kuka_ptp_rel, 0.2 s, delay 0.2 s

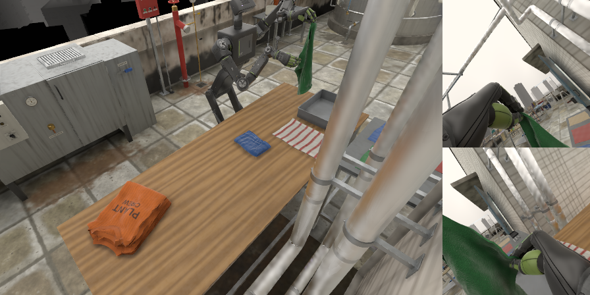R joints 48 5 -51 115 -23 -84 121, 553 40 389, 75 62 -24, 66 -73 18, 0, tips 14 39 126, 22 54 127, 5 51 126, -12 47 121, -28 49 109. L joints 147 30 -118 114 35 -80 103, 552 130 612, 87 16 -47, -46 -9 -88, 0, tips 14 -39 125, 22 -50 126, 4 -53 126, -12 -47 122, -28 -49 109. Torso joints 462. Base. Camera 1356 -1458 1113, -54 49 -68, 70 71 -4

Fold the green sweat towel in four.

R: PTP_REL {A1 1.47, A2 2.01, A3 0.25, A4 2.17, A5 2.56, A6 -2.18, A7 -4.94}
L: PTP_REL {A1 0.12, A2 1.57, A3 0.20, A4 1.44, A5 0.96, A6 0.43, A7 -0.43}
